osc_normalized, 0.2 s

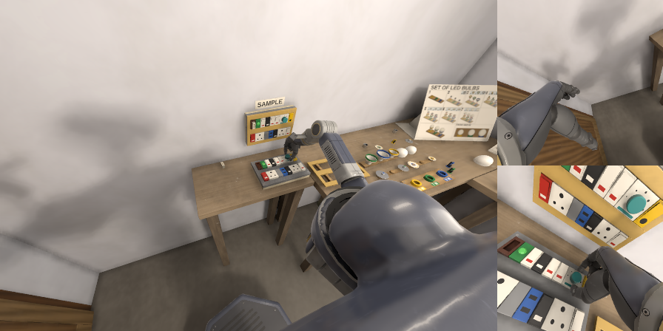R 488 -549 58, 3 12 -99, 96 -27 0, 18, tips 15 24 124, 15 71 126, 6 42 69, -10 40 61, -22 40 55. L 389 321 315, 0 0 -100, -100 0 0, 96, tips 15 12 123, 21 -106 124, 4 -106 125, -13 -107 122, -28 -104 102. Base. Head -35 45. Camera 100 -47 587, 59 -40 -70, -57 -82 0

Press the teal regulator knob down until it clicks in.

[0.000, 0.000, 0.000, 0.000, 0.000, 0.000, 0.60, 0.000, 0.000, 0.000, 0.000, 0.000, 0.000, 0.000, 0.000, 0.000, 0.000, 0.000, 0.000, 0.002, -0.004, 0.009, 0.000, 0.000, 0.000, 0.000, 0.000, 0.000, -1.00, 0.000, 0.000, 0.000, 0.000, 0.000, 0.000, 0.000, 0.000, 0.000, 0.000, 0.000, 0.000, 0.000, 0.000, 0.000, 0.000, 0.000, 0.000, 0.000, 0.000]
